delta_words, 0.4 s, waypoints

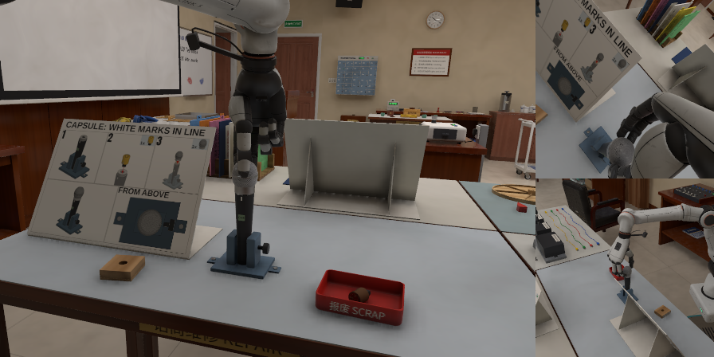R -41 163 753, 0 94 -35, -2 35 94, 45, tips 22 33 176, 33 99 178, 8 99 178, -14 58 84, -30 57 76. Camera 364, 1 23 97, 100 -3 0

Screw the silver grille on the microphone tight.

R right 4 down 1 near 2 cw 41 tipright 1 close 15t502524495i498489498m500489497r500501496l500501497
